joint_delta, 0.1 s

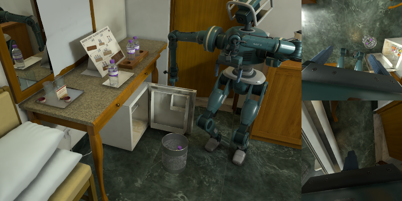R joints -3 86 -94 86 -132 14 -66, -54 -589 497, -30 -16 -94, -90 -29 34, 0. L joints 115 23 -95 84 112 -97 62, 474 81 993, 0 0 -100, 0 -100 0, 110. Torso joints 258. Base. Camera 1659 496 1580, -67 -53 -53, -62 79 0

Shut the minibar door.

R502483500480511501490500 B500500500
